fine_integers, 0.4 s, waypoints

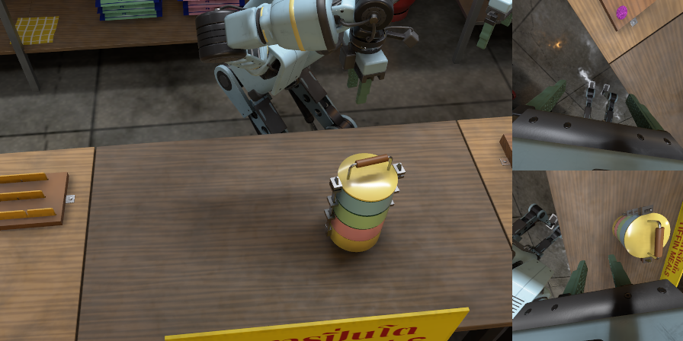R 413 -325 333, 1 0 -100, 85 -53 1, 40. L 505 130 272, 0 0 -100, 0 -100 0, 110. Camera 835 -1084 1151, -42 45 -79, 73 68 0
41283,-32489,33304,27431,15153,65,3989,50517,13048,27184,-31416,-27,-8,11000

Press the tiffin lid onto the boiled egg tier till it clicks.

done
